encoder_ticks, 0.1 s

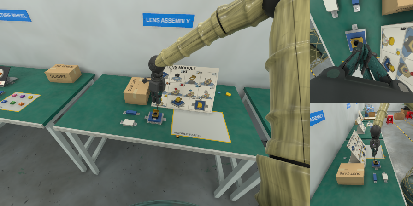R joints 133 25 28 103 -50 -50 0, 746 -189 141, 0 0 -100, 66 -75 -1, 2. Torso joints 610. Base. Camera 132 -21 667, 73 -19 -65, -25 -97 0
3562,2330,2368,3224,1474,1476,2053,2,610,0,0,2048

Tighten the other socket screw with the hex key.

3589,2282,2305,3222,1556,1520,2315,0,609,0,0,2048
